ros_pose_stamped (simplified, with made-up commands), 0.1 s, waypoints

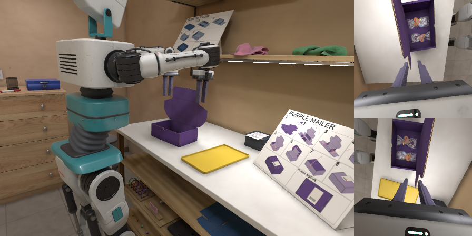R 562 -161 249, -3 1 -100, 100 -1 -3, 35. L 567 113 246, -3 0 -100, -100 1 3, 33. Base. Camera -373 -859 459, 71 66 -26, 69 -72 5
right_pose: {position: {x: 0.5618, y: -0.1614, z: 0.2487}, orientation: {x: -0.712, y: -0.702, z: 0.007, w: 0.012}}
right_gripper: {position: 0.0353}
left_pose: {position: {x: 0.5670, y: 0.1129, z: 0.2460}, orientation: {x: 0.703, y: -0.711, z: -0.011, w: 0.010}}
left_gripper: {position: 0.0329}
base: {forward: 0.0000, left: 0.0000, turn_left: 0.000}

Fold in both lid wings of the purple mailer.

right_pose: {position: {x: 0.5770, y: -0.1613, z: 0.2423}, orientation: {x: -0.712, y: -0.702, z: 0.006, w: 0.006}}
left_pose: {position: {x: 0.5788, y: 0.1068, z: 0.2424}, orientation: {x: 0.704, y: -0.710, z: -0.006, w: 0.005}}
base: {forward: 0.0000, left: 0.0000, turn_left: 0.001}
